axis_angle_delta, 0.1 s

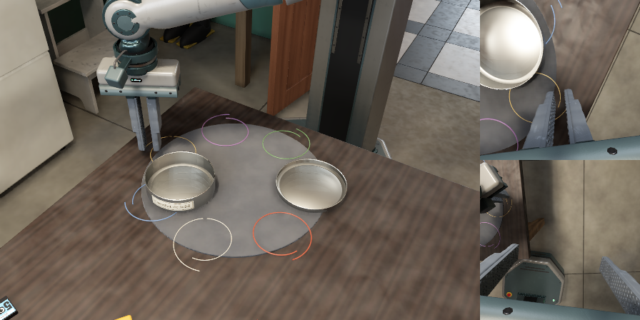R 664 -149 285, 0 0 -100, 0 -100 0, 128. L 744 51 25, 0 0 -100, 63 -77 0, 16. Camera 1151 632 615, -55 -49 -68, -67 75 1

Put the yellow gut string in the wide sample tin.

right position: 0.0 0.0 0.0; rotation: -0.39 -0.92 -0.04 0.1
left position: 0.1 0.1 -0.6; rotation: 0.36 0.01 0.93 0.5
